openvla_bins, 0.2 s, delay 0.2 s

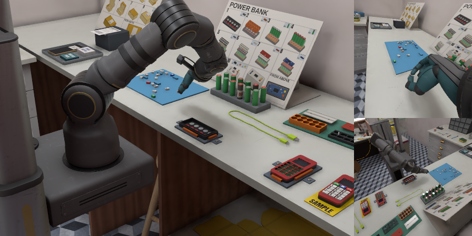R 7 -84 1490, -56 70 44, 17 -42 89, 0, tips 15 29 91, 15 47 92, 5 36 58. Base. Camera 640, 0 -90 -44

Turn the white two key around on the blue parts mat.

119 134 145 127 122 126 2 128 128 128 128 128 128 128 128 128 128 128 128
